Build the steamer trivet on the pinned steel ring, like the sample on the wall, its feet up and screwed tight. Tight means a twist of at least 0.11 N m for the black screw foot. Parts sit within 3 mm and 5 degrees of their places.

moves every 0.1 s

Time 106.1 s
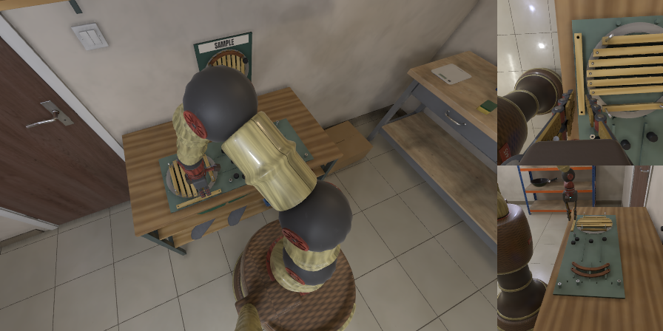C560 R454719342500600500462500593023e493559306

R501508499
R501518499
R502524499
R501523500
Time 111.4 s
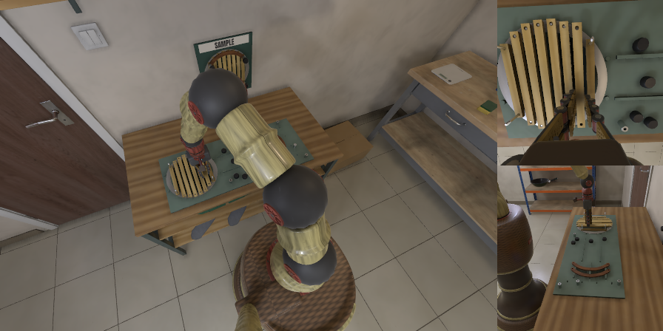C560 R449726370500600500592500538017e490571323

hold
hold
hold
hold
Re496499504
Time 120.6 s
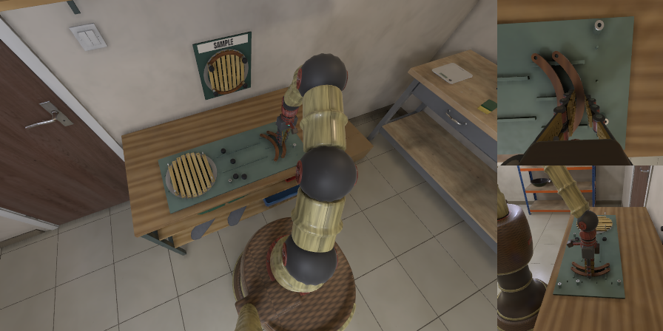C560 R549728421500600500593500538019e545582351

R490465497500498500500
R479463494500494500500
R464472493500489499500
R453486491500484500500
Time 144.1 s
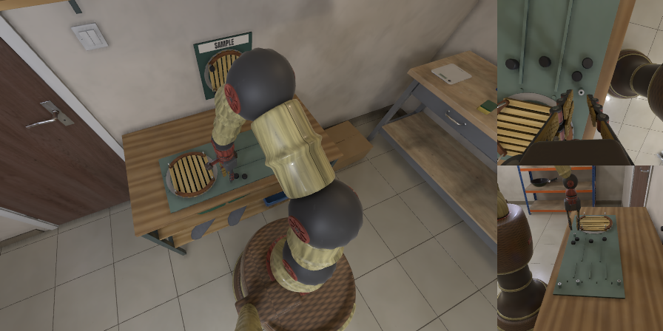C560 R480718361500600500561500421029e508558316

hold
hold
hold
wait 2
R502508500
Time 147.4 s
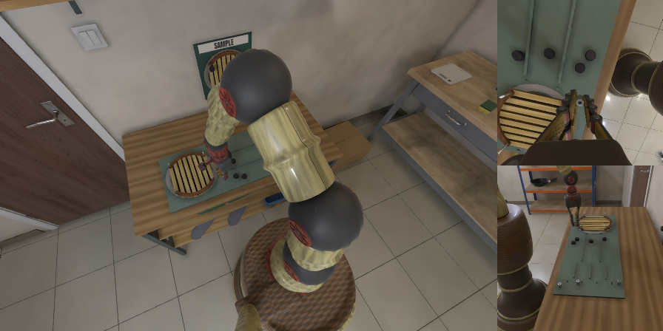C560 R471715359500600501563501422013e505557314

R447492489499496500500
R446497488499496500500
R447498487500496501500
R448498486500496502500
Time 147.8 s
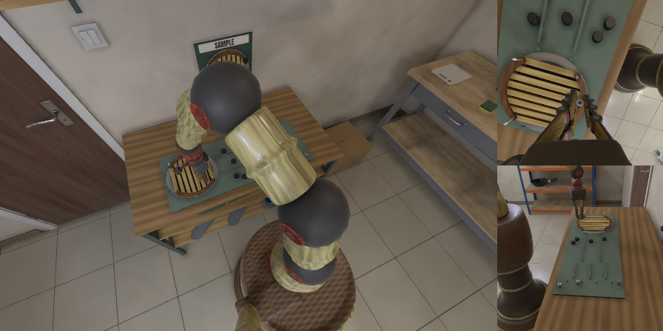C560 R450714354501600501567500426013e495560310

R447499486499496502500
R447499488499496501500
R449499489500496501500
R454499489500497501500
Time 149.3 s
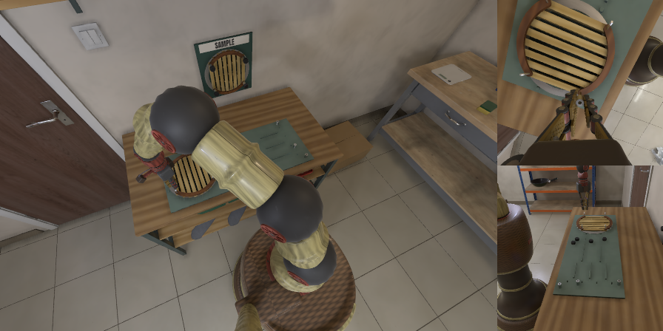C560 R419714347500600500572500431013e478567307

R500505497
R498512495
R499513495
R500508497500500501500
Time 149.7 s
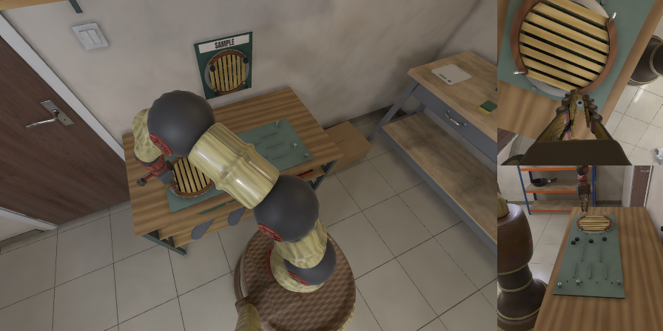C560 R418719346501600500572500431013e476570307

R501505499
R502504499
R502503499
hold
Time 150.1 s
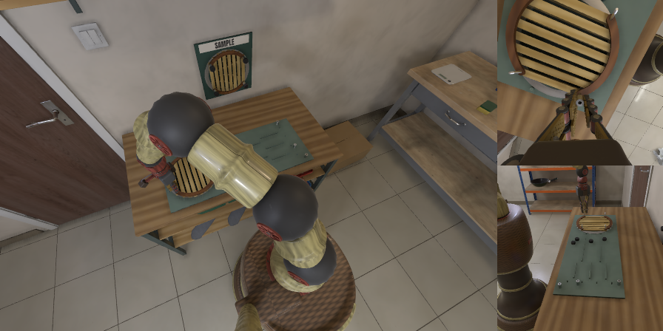C560 R418721346500600500572500431013e475571308

hold
hold
hold
R501506500
R501515500
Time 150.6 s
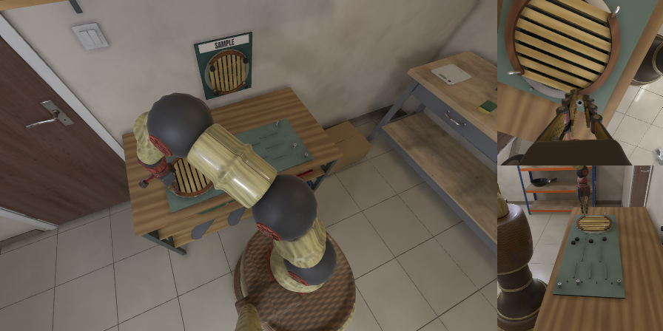C560 R418723346500600500572500431013e475572308

R501517500
R500510500
R501503499
hold
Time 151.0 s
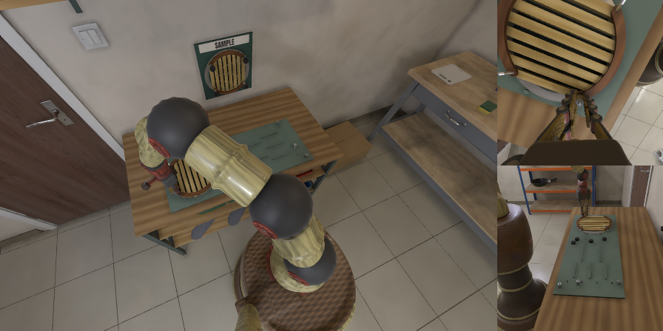C560 R418727346500600500572500431013e473575309

hold
R502500499500500500516
hold
hold
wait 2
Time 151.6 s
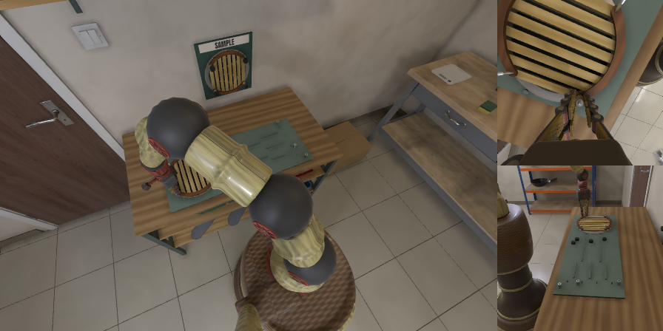C560 R418727346500600500572500431019e473575309

Re491501505
hold
R501498500500500500500
hold
hold
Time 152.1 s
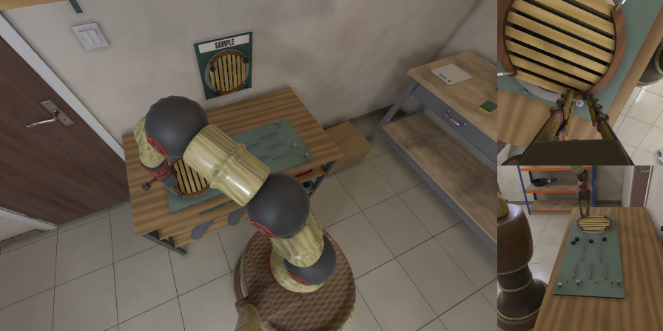C560 R418728346500600500572500431029e472575310

R501488499
R503477500
R513469504
R527471507
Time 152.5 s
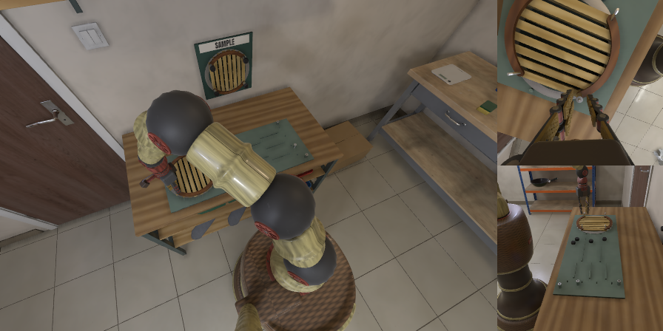C560 R420720346500600500572501431029e477570308

R540481512
R549492516
R554499517
R553499517
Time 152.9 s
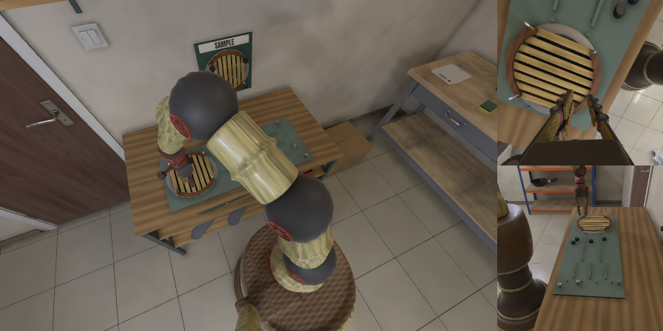C560 R438716353499600500572501431029e488563310

R554499516
R554498516
R554498517
R554499517
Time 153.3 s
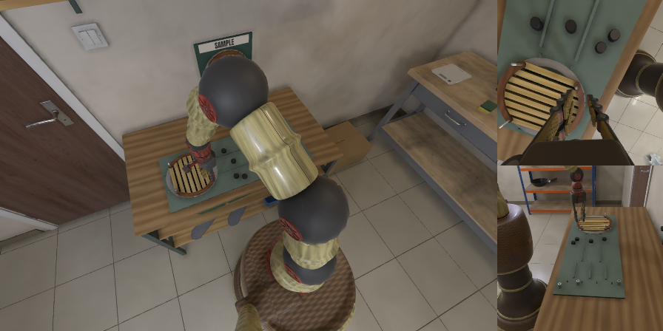C560 R461716359499600500572501431029e499559314

R554499517
R554498517
R554498517
R554499517
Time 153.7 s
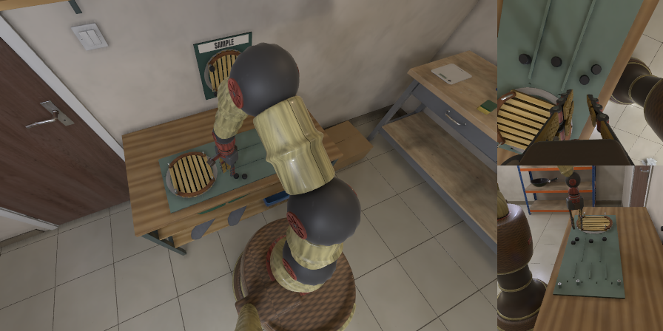C560 R483716366498600500572501431029e511557318

R554499517
R554499517
R555499517501500498500
R555499517
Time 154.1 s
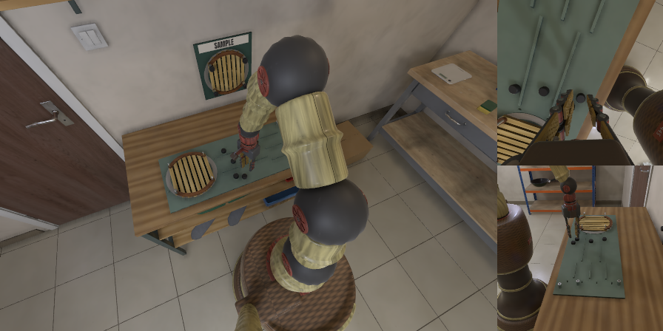C560 R505716373499600500572501431029e522557322

R554498517
R554498517
R554499517
R554499517
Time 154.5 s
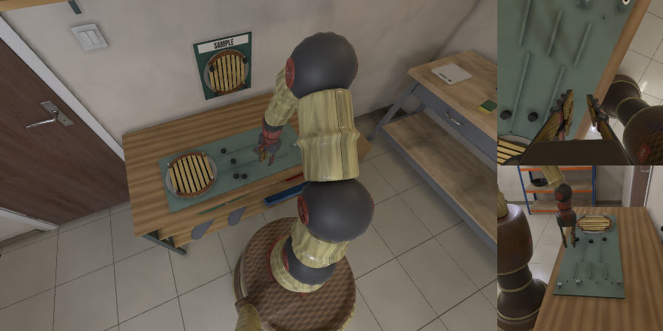C560 R527716380499600500572501431029e534558325

R554498517
R554498517
R553499517
R553499516
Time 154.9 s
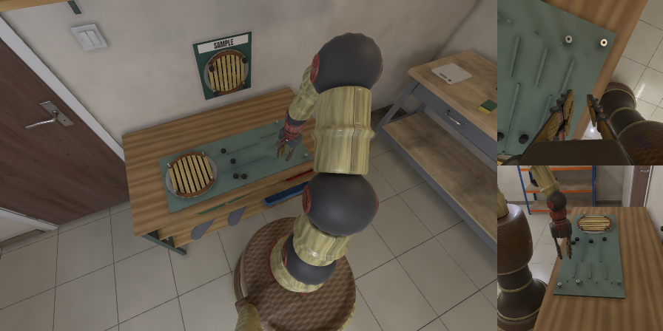C560 R549716388498600500572501431029e545560329

R553498517
R553498517
R550499516
R545500514
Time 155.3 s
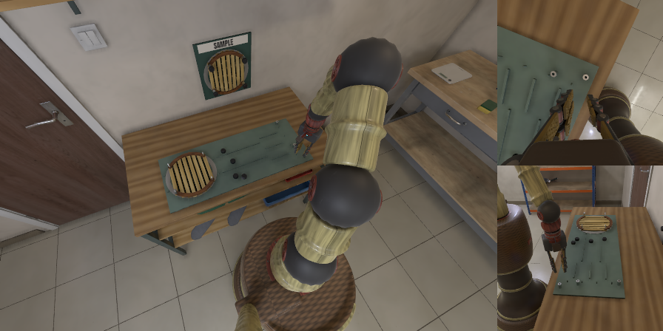C560 R571716394498600500572501431029e556564332

R531504510
R517507505
R506506501
hold
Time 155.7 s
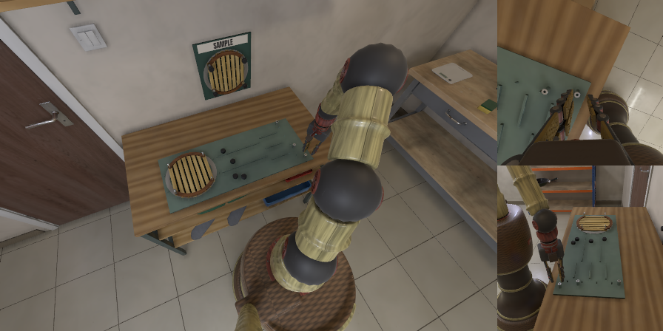C560 R580719397499600500572501431029e561567335

R499499499500500499500
hold
hold
hold
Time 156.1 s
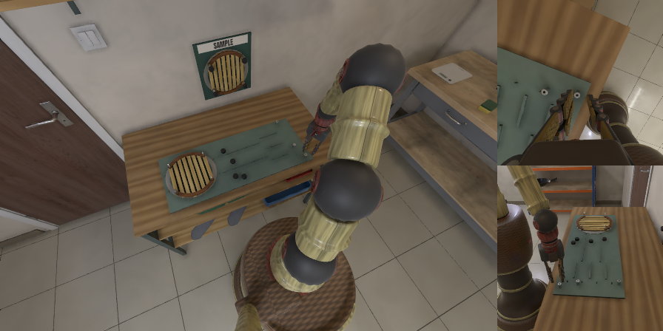C560 R580719398500600500572500431029e561567335

hold
R499498498
R498498498
hold
hold
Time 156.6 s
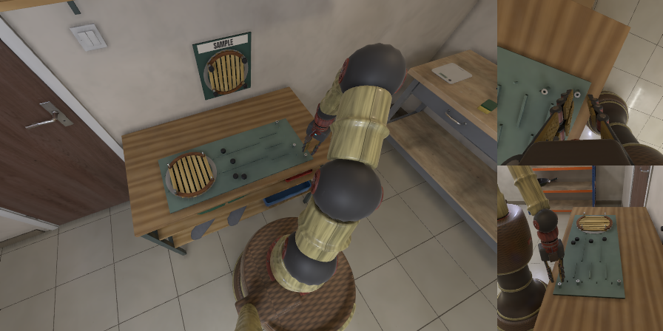C560 R580719397500600500572500431029e561567335

hold
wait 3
R496507500
R494517502
R495523501
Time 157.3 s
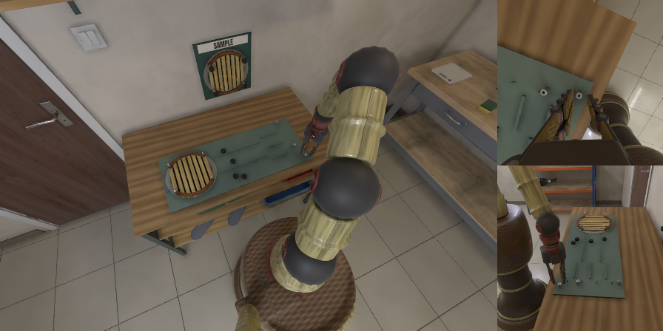C560 R578724398500600500572500431029e561570338

R498522501
R499518498
R500511498
R500504498
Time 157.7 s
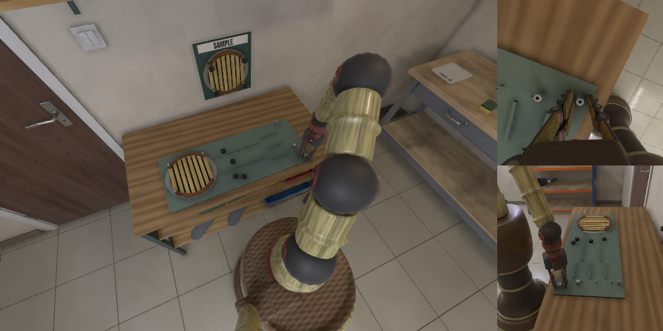C560 R578732398500600500572500431029e562575341

hold
hold
R499498499500500500479
hold
hold
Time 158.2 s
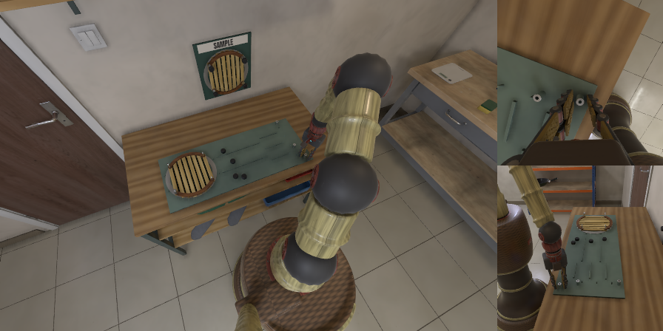C560 R578732398500600500572500431028e562575341

R500498499
hold
hold
Re500498506
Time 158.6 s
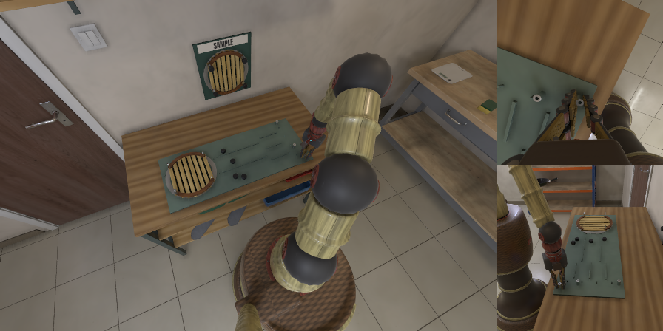C560 R578732398500600500572500431013e562575341

hold
hold
R499498498500500500504
hold
R500498499
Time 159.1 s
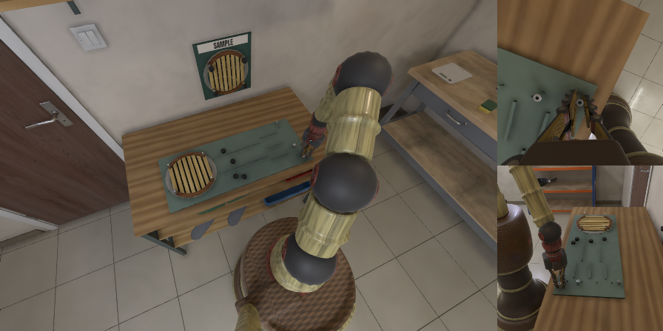C560 R578731398500600500572500431013e562575342

R500499499
hold
hold
hold
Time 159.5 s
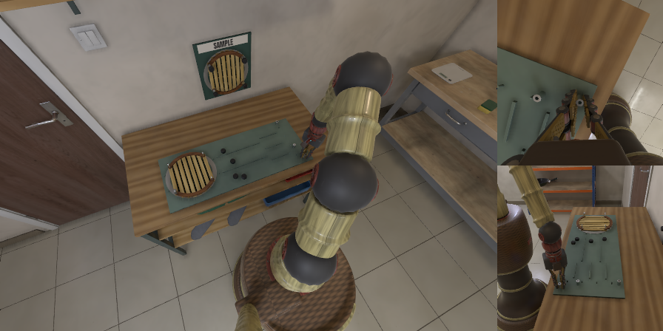C560 R578732398500600500572500431013e562575342

R499487499
R498475499
R492462498
R482458497500500500500
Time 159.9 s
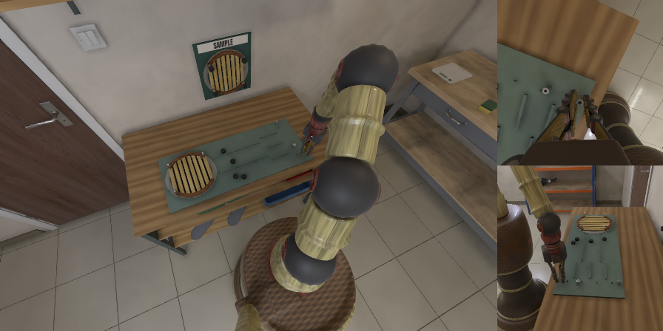C560 R576721398500600500572500431013e560569337

R466467496
R451482495
R443494494
R442497495
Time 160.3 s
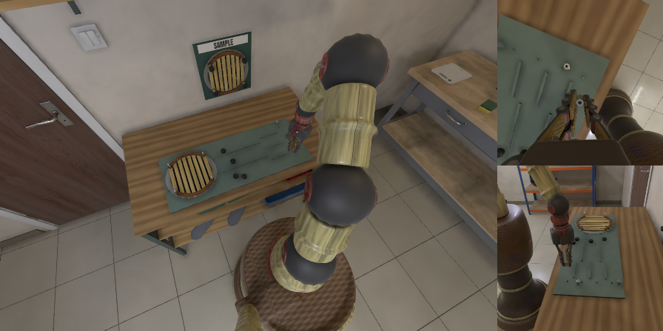C560 R556714396501600500572499431013e549562333

R443498494
R443498493
R442499493
R442499494
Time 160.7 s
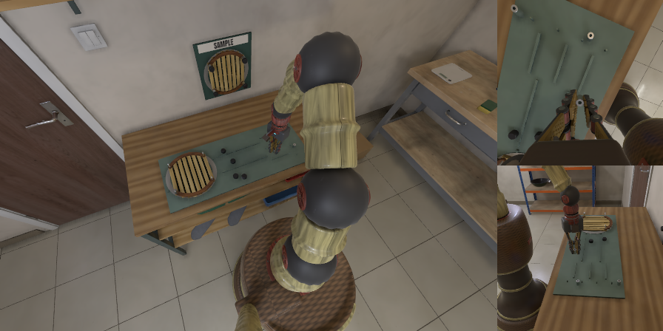C560 R532714394501600500572499431013e537561331

R442499494
R442499494
R442499493
R442499493
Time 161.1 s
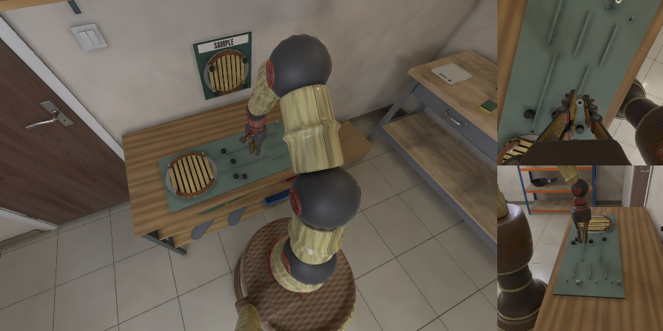C560 R508714392501600500572499431013e525561330

R442498494
R443498494
R443499494500500502500
R443499494
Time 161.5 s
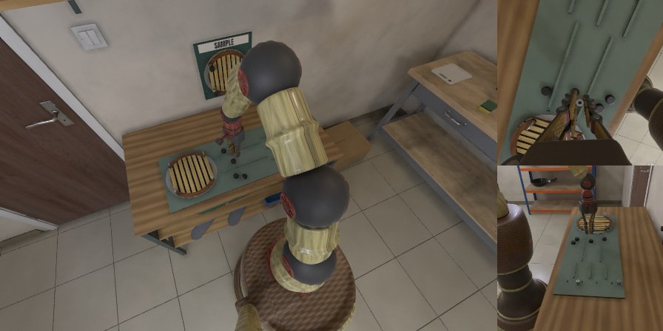C560 R484714389501600500572499431013e512563329

R443499495
R443498495
R444499494
R444498494
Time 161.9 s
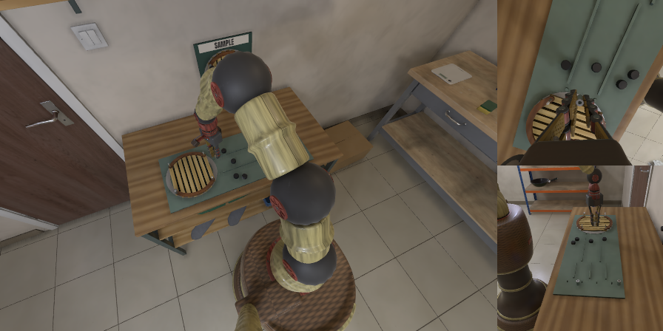C560 R460714387501600500572499431013e500566328

R444498494
R443498495
R444499494
R444499494
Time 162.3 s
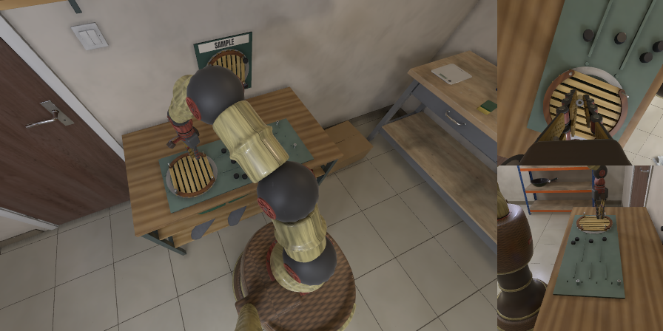C560 R436714385501600500572499431013e488572327

R445498494
R445498495
R447498495
R452498495
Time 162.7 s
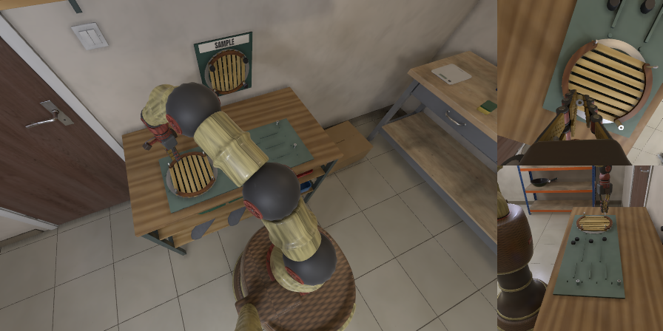C560 R413714383501600500572499431013e476580325

R464498496
R477498497
R490498498
hold
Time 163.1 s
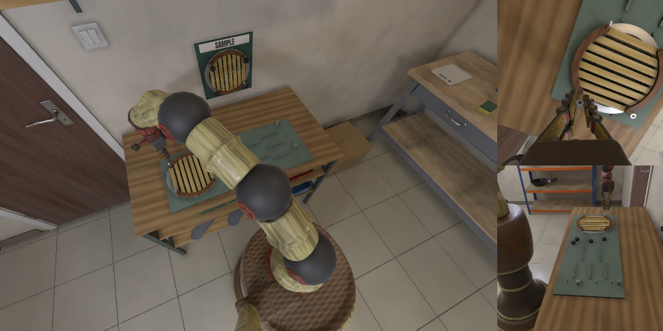C560 R404714383500600500572500431013e471585325

hold
hold
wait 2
R502498500
R503498500
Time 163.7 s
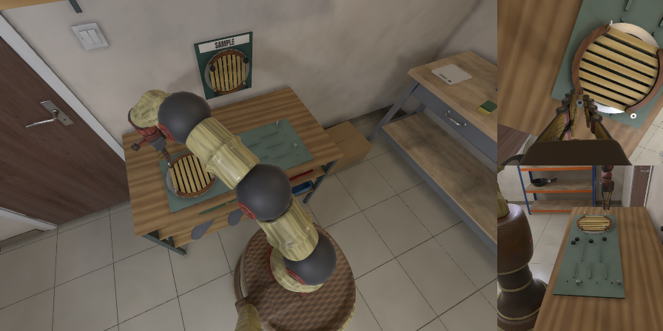C560 R404714383500600500572500431013e471585325

hold
hold
hold
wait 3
R499504497
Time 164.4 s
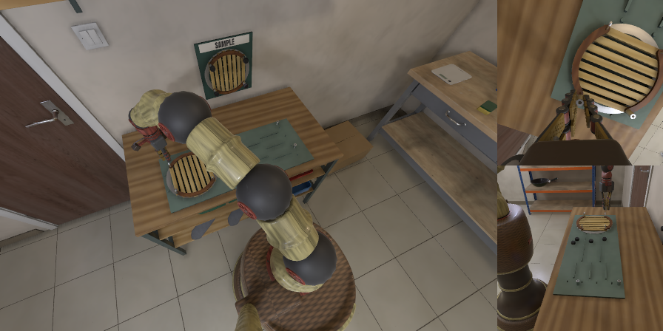C560 R404714383500600500572500431013e471585325

R496510495
R497512495
R499507498
R501505499
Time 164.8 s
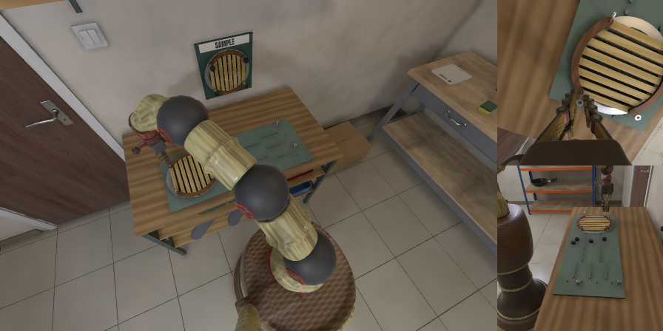C560 R403719381500600500572500431013e469588325

R502504499
R502502499
hold
hold
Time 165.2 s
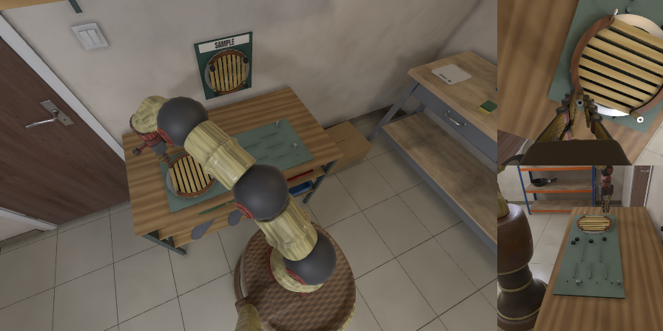C560 R403720381500600500572500431013e468589325

hold
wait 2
R501507499
R501515499
R502517499
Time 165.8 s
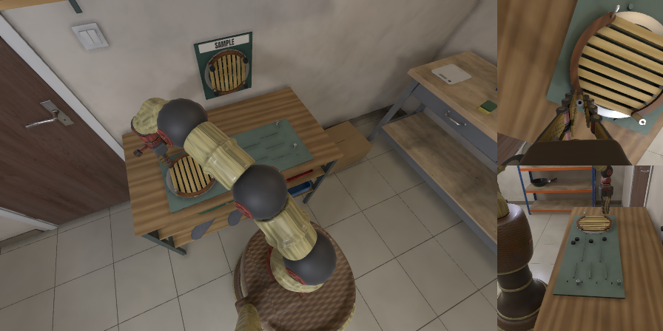C560 R403724381500600500572500431013e467591326

R501510500
R502504500
hold
hold
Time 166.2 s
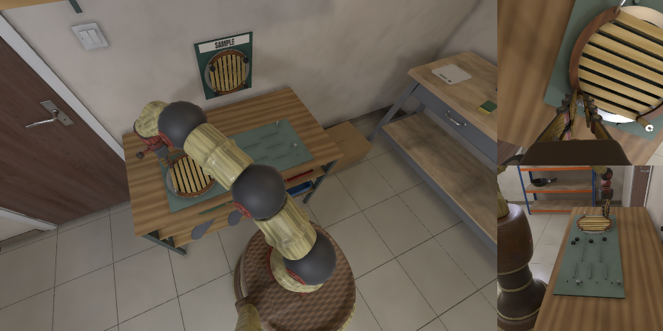C560 R403727381500600500572500431013e467593327

hold
R501498499500500500516
hold
hold
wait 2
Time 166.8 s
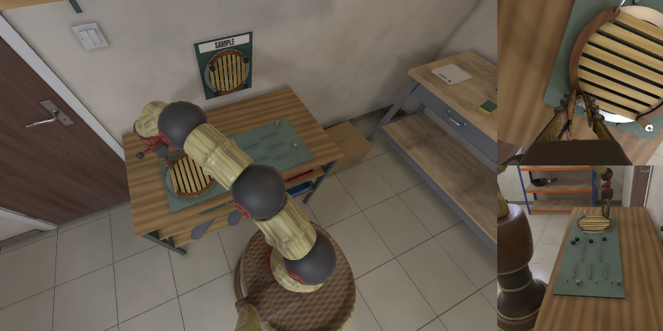C560 R403727381500600500572500431022e467593327

R501498500
hold
hold
hold
R501487499
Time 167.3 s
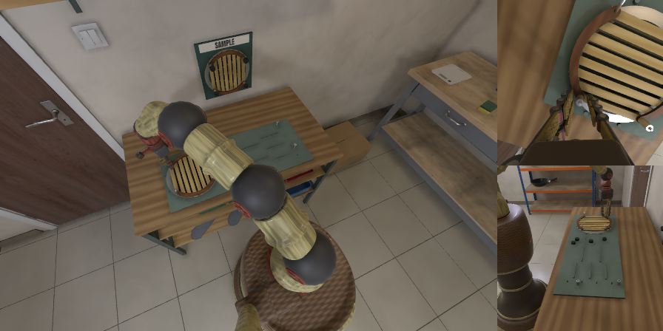C560 R403727381500600500572500431029e467593327

R503477500
R513469506
R527471512500499500500
R539481520500498500500
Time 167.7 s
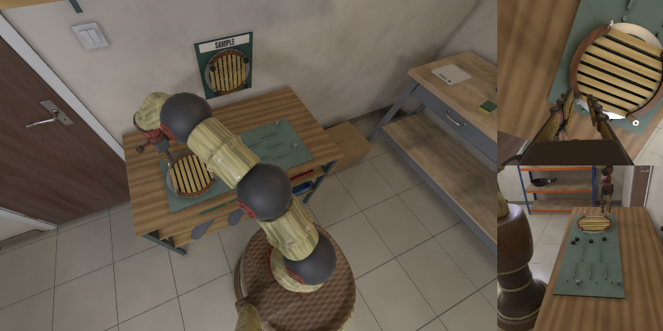C560 R408717384500600501573501431029e472585326

R547492524499497500500
R550499526499497500500
R550499526500497500500
R551499525501498499500
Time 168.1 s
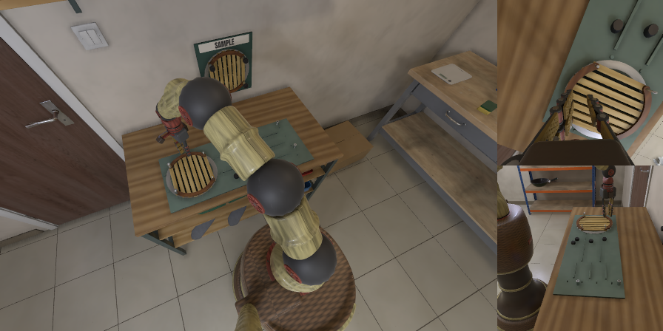C560 R428716394499600499576500435029e483581331

R551497526501498499500
R551497526500497499500
R551498526500497499500
R551499526500498499500
